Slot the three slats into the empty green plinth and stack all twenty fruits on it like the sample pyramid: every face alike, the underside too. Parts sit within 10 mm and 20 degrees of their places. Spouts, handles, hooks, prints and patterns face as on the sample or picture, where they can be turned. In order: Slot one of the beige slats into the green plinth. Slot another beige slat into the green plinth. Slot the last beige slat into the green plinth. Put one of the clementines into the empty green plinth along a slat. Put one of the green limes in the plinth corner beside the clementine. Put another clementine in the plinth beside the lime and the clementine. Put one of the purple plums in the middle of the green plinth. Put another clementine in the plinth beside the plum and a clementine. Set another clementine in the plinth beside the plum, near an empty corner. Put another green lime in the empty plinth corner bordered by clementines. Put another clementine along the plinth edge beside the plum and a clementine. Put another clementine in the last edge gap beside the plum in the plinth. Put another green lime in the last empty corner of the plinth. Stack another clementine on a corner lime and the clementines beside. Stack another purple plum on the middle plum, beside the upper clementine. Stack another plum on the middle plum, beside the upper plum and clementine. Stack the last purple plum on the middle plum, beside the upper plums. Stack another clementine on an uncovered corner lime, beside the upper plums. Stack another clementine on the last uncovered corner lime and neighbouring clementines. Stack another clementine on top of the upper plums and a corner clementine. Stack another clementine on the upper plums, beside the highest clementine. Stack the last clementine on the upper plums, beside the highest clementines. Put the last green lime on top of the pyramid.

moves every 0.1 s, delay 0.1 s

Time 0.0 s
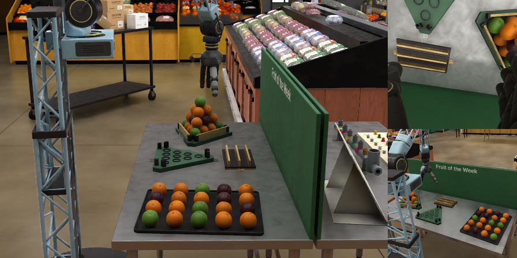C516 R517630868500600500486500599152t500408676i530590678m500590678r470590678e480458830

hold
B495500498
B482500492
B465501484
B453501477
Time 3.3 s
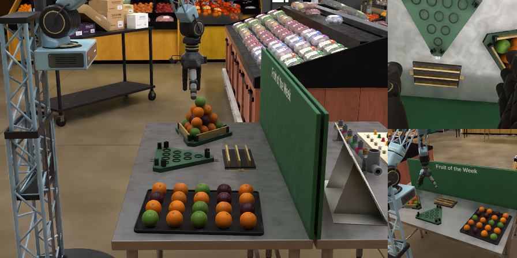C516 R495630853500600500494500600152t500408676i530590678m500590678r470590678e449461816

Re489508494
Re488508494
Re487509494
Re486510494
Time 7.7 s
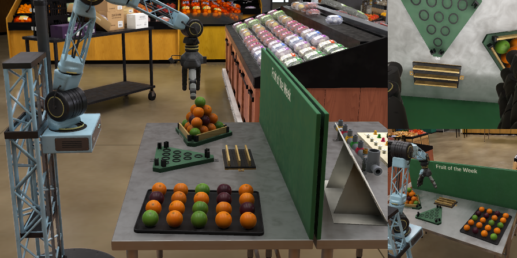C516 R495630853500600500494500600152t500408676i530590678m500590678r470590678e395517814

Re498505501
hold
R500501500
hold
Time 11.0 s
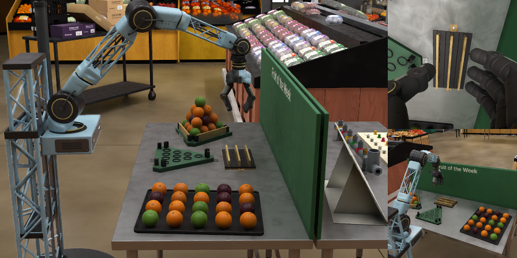C516 R550653860499600501600501500050t500462676i530535678m500535678r470535678e447548825

R516506502
R510504501
R505502501
hold
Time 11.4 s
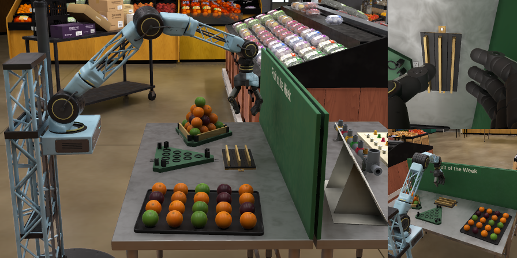C516 R557655860500600501600500500050t500462676i530535678m500535678r470535678e451552826

hold
hold
hold
R500503497t500503500i500497500m500497500r500497500
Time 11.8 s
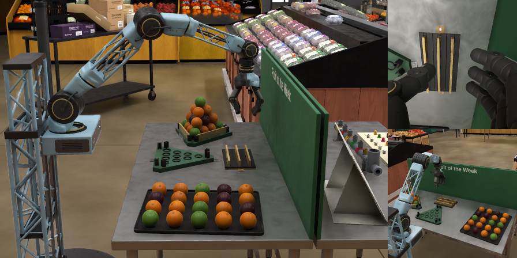C516 R557655861500600501600500500050t500462676i530535678m500535678r470535678e451552826

R500507493t500507500i500494500m500494500r500494500
R501515487t500510500i500490500m500490500r500490500
R502522482t500501500i500500501m500500501r500500501
R502531475t500506499i500497500m500497500r500497500
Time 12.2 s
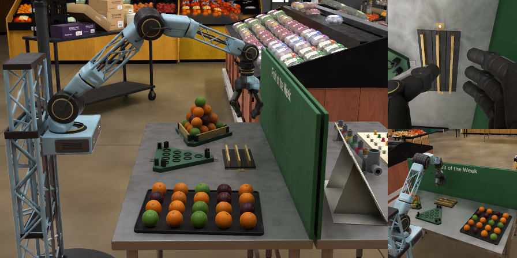C516 R557659857500600501600500500037t500469676i530529678m500529678r470529678e451553825

R502537470t500501500
R502541467t500504500i500494500m500494500r500494500
R502541468500499500500t500504501
R501539475t500504499i500498499m500498499r500498499
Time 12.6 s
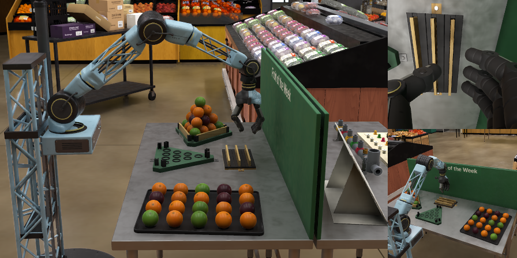C516 R558676844500600501600500500031t500472676i530525678m500525678r470525678e456558818

R501534481t500512496i500494498m500494498r500494498
R500528489t500501500i500499500m500499500r500499500
R500523494t500504499i500498500m500498500r500498500
R500516498t500496502i500501501m500501501r500501501e505507497
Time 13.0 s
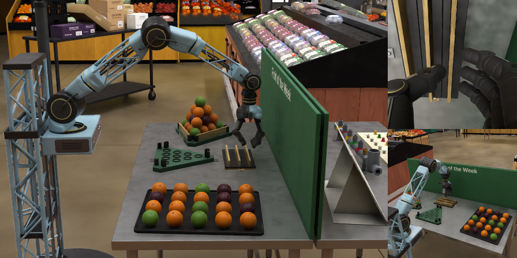C516 R558688838500600501600500501022t500477674i530523678m500523678r470523678e459562816

R500510499e504505497
R500505499e502502498
R500501500e501500500
hold
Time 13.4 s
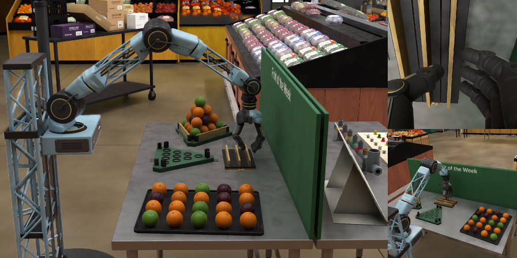C516 R558691838500600501600500501025t500475676i530523678m500523678r470523678e460564815

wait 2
R499508500t500503500i500497500m500497500r500497500
R498515500499500500500t500504500i500495500m500495500r500495500
R499518499t500504500
R500514500t500504500i500495500m500495500r500495500
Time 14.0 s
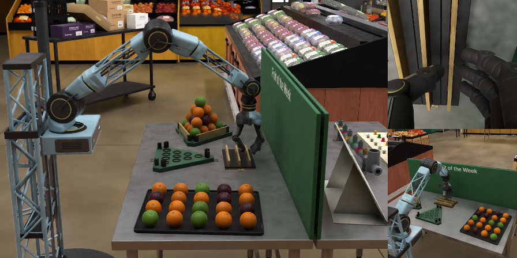C516 R557695838500600500600500501020t500477676i530520678m500520678r470520678e462565816

R500509499t500504500i500495500m500495500r500495500
R500506500t500504500i500495500m500495500r500495500
Rt500504500i500495500m500495500r500495500
Rt500504500i500495500m500495500r500495500
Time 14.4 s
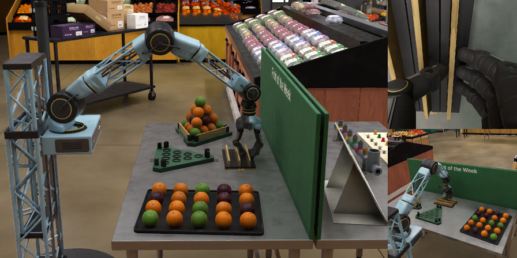C516 R557699838500600500600500501011t500481676i530515678m500515678r470515678e463566816

Rt500504500i500495500m500495500r500495500
Rt500499500i500495500m500495500r500495500
Rt500503499i500499499m500499499r500499499
R499499500t500508496i500497498m500497498r500497498
